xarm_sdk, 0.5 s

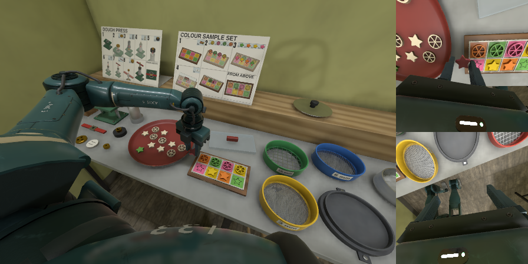R 316 -271 221, 0 0 -100, 0 -100 0, 110. L 405 236 67, 0 2 -100, -13 -99 -2, 34. Base. Head 30 42. Camera 102 41 482, 65 37 -67, 49 -87 0
right.set_servo_cartesian([315.9, -270.8, 220.9, -180.0, 0.0, 0.0])
right.set_gripper_position(850)
left.set_servo_cartesian([404.8, 236.4, 66.7, -178.9, 0.1, -7.6])
left.set_gripper_position(261)
base.move(0.0, 0.0, 0.0)
head.move(29.7, 42.0)

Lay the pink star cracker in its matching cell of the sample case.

right.set_servo_cartesian([316.0, -270.7, 221.2, -179.9, 0.0, 0.0])
left.set_servo_cartesian([376.1, 191.9, 49.2, -179.5, 0.3, -10.6])
left.set_gripper_position(237)
base.move(-0.1, 0.2, 0.0)
head.move(29.6, 42.0)
